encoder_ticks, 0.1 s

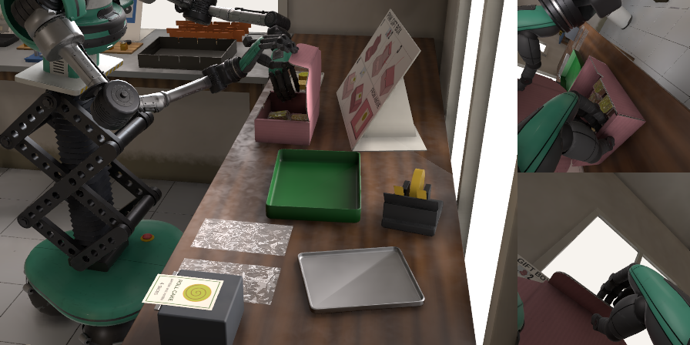R joints 50 16 -73 89 -77 -64 101, 609 53 968, 98 6 -17, 17 6 98, 21, tips 15 28 124, 21 64 125, 4 63 124, -13 67 122, -27 69 110. L joints 54 46 -49 89 89 -59 -72, 567 156 814, 32 -5 -94, -1 100 -5, 8, tips 16 -36 124, 22 -59 126, 5 -59 125, -12 -58 122, -28 -56 109. Torso joints 220. Base. Camera 967 -1565 1481, -24 85 -46, 97 26 -2
2617,2227,1220,3065,1172,1316,3202,21,15,28,124,21,64,125,4,63,124,-13,67,122,-27,69,110,2657,2574,1485,3059,3062,1376,1232,8,16,-36,124,22,-59,126,5,-59,125,-12,-58,122,-28,-56,109,220,0,0,2048

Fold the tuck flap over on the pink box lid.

2590,2259,1251,3194,1261,1311,3094,22,15,28,124,21,66,125,4,65,125,-13,67,122,-27,68,110,2672,2602,1482,3100,3073,1370,1266,14,16,-32,124,22,-63,126,5,-63,125,-12,-63,122,-28,-60,109,220,0,0,2048
